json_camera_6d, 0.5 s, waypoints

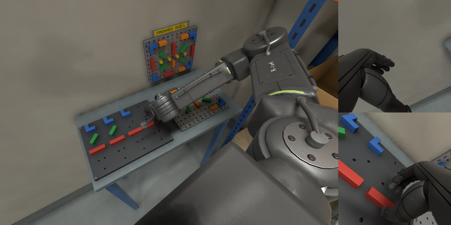R -67 29 659, 0 60 80, -51 -69 52, 30, tips 12 18 104, 20 61 105, 6 61 106, -8 34 55, -18 33 50. L -426 77 280, 0 60 80, 62 62 -47, 81, tips 13 10 103, 18 -89 104, 3 -90 105, -11 -90 102, -24 -88 86. Base. Head -38 53. Camera 1480, 0 -60 -80
{"right": {"position": [-0.067, 0.029, 0.659], "rotation": [-0.860, 0.409, -0.306, -0.511, -0.686, 0.518], "gripper": 0.030, "thumb": [0.012, 0.018, 0.104], "index": [0.020, 0.061, 0.105], "middle": [0.006, 0.061, 0.106], "ring": [-0.008, 0.034, 0.055], "little": [-0.018, 0.033, 0.050]}, "left": {"position": [-0.426, 0.077, 0.280], "rotation": [0.782, -0.496, 0.376, 0.623, 0.625, -0.471], "gripper": 0.081, "thumb": [0.013, 0.010, 0.103], "index": [0.018, -0.089, 0.104], "middle": [0.003, -0.090, 0.105], "ring": [-0.011, -0.090, 0.102], "little": [-0.024, -0.088, 0.086]}, "base": [0.000, 0.000, 0.000], "head": [-0.672, 0.924]}

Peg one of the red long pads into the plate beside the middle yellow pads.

{"right": {"position": [-0.069, 0.033, 0.663], "rotation": [-0.864, 0.399, -0.307, -0.504, -0.691, 0.519], "gripper": 0.030, "thumb": [0.013, 0.018, 0.104], "index": [0.020, 0.061, 0.105], "middle": [0.006, 0.061, 0.106], "ring": [-0.008, 0.034, 0.055], "little": [-0.018, 0.033, 0.050]}, "left": {"position": [-0.426, 0.077, 0.280], "rotation": [0.782, -0.497, 0.375, 0.623, 0.625, -0.471], "gripper": 0.081, "thumb": [0.013, 0.010, 0.103], "index": [0.018, -0.089, 0.104], "middle": [0.003, -0.090, 0.105], "ring": [-0.011, -0.090, 0.102], "little": [-0.024, -0.088, 0.086]}, "base": [0.000, 0.000, 0.000], "head": [-0.672, 0.924]}
